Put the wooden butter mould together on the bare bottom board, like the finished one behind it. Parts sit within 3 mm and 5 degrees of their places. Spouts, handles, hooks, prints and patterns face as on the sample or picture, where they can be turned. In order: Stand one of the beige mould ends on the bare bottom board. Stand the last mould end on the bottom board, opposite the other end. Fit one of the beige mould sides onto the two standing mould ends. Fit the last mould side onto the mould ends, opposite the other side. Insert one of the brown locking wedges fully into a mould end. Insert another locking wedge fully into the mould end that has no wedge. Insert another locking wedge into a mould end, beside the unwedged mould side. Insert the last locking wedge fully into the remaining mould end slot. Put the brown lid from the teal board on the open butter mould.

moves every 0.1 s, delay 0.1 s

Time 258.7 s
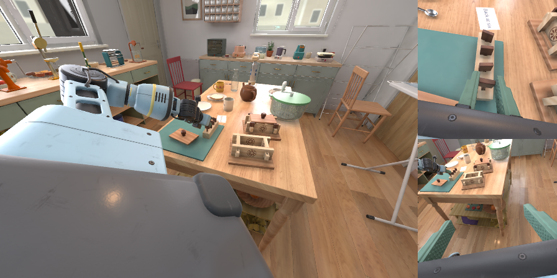C537 R574534208505540592600498496110e565567103 L500599415535568564588499453025e418531348 E569537

L511463485500497500500
L520474474500495500500
L527486465500493500500
L531493462500492500500
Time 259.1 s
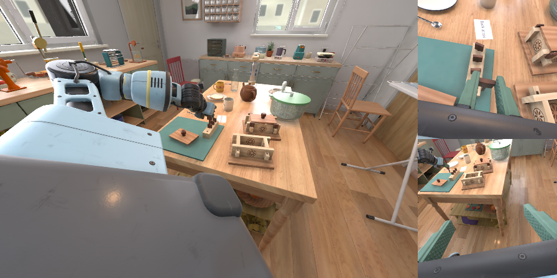C537 R574534208505540592600497496110e565567103 L505585408532569566590500457025e417529347 E569537

L531497461500492500500
L530500460500492500500
L530501460500491500500
L530504460500491500500
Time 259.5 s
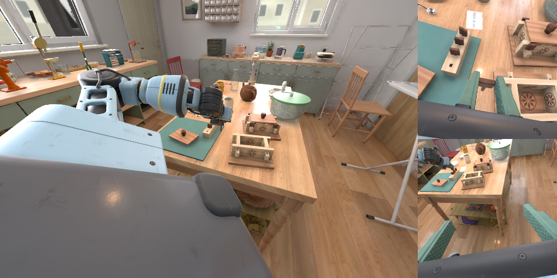C537 R574534208505540592600498496110e565567103 L518583391524569569595500468025e429536355 E569537

L529507461500492501500
L525511467500493501500
L520516473500494500500e541526506
L512517483500496500500e527515502
